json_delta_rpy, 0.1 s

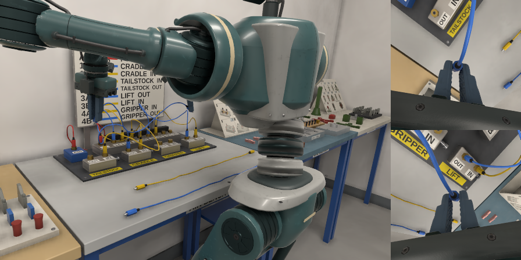R 442 -139 199, 13 -33 -94, 80 -52 30, 13. L 399 283 215, 14 -3 -99, -91 -40 -12, 12. Base. Camera -397 653 408, 69 -68 -25, -69 -72 6

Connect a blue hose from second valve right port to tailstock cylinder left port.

{"right": {"position": {"x": 13.8, "y": 10.0, "z": 2.6}, "rotation": {"roll": 2.8, "pitch": -2.3, "yaw": -2.3}, "grip": 0.00}, "left": {"position": {"x": 8.1, "y": -0.4, "z": -0.5}, "rotation": {"roll": -2.0, "pitch": -0.7, "yaw": 0.8}, "grip": 0.00}}
